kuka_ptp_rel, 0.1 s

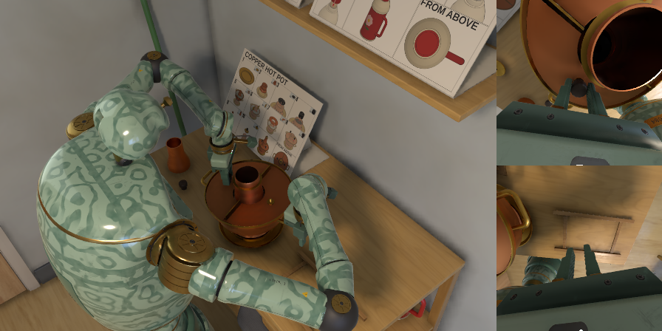R joints 74 55 -68 125 121 -122 -91, 403 -229 190, 1 0 -100, 34 -94 0, 19. L joints 101 35 -102 124 115 -95 71, 378 109 180, 0 -2 -100, -73 -68 1, 28. Torso joints 312. Base. Camera -120 -834 1309, 36 60 -72, 81 -58 -7

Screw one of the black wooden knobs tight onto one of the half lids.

R: PTP_REL {A1 0.40, A2 0.03, A3 -0.04, A4 0.14, A5 0.40, A6 -0.18, A7 0.27}
L: PTP_REL {A1 -1.94, A2 0.57, A3 2.48, A4 0.47, A5 0.08, A6 -2.17, A7 -11.53}
L: GRIP(20.3)
SET_torso({t1 -1.7})
